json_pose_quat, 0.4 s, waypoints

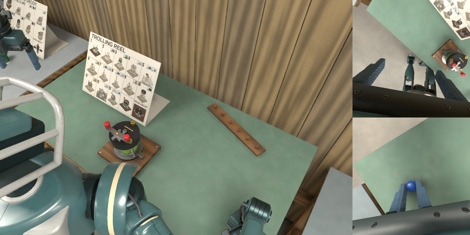R 67 -546 18, -13 12 -98, 71 71 -1, 21. L 438 208 415, -1 0 -100, 0 -100 0, 110. Base. Camera -223 -403 990, 64 9 -77, 11 -99 -3
{"right": {"position": [0.067, -0.546, 0.018], "rotation": [0.085, -0.380, -0.920, -0.030], "gripper": 0.021}, "left": {"position": [0.438, 0.208, 0.415], "rotation": [0.001, 1.000, 0.001, -0.003], "gripper": 0.110}, "base": [0.000, 0.000, 0.000]}

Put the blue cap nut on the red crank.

{"right": {"position": [0.111, -0.510, 0.077], "rotation": [0.079, -0.354, -0.932, -0.028], "gripper": 0.011}}
